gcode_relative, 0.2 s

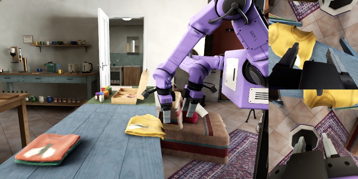R 340 92 933, 19 -17 -97, 37 -90 23, 47. L 444 148 927, -3 -33 -94, -28 91 -31, 78. Base. Camera 392 960 1197, 24 -95 -19, -97 -24 0

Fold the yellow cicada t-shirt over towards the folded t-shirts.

T1 G91 G1 X10.8 Y-11.4 Z-0.1 A0.1 B1.2 C5.4 S47.4
T2 G91 G1 X-9.7 Y4.3 Z-2.6 A-2.4 B-1.9 C2.1 S77.8
M100 (base) -0.3 0.0 0.1
